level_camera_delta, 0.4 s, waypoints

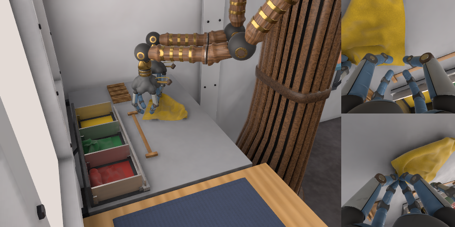R -101 757 1378, -1 94 -35, -41 -33 -85, 8, tips 0 -12 180, 14 1 182, 1 15 181, -9 -1 179. L -126 741 1203, 0 100 0, 62 0 -78, 45, tips 0 32 178, 32 0 179, 0 -33 179, -33 0 179. Base. Camera 794, -1 54 84, 100 2 0

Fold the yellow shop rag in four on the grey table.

R500500500500500500492t500515491i475498485m499478487r518500489 L501506500i500500500m500500500r500500500 B500500500
